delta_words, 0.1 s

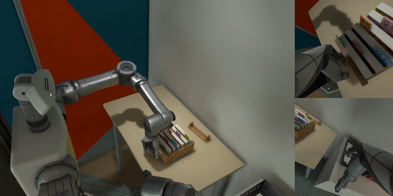R 125 800 384, 0 100 0, 92 0 39, 104, tips 9 -10 133, 25 112 135, 7 113 135, -11 113 131. L 46 953 714, 24 88 -41, 45 -48 -75, 15, tips 15 -29 134, 16 -72 135, 7 -47 80, -11 -44 71. Base. Camera 995, 0 63 78, 100 -1 0

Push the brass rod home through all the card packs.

R right 0i500500500 L right 1 up 1 away 1 tipaway 0 open 2t500502500i500497501m500500500r500500500 B500500500
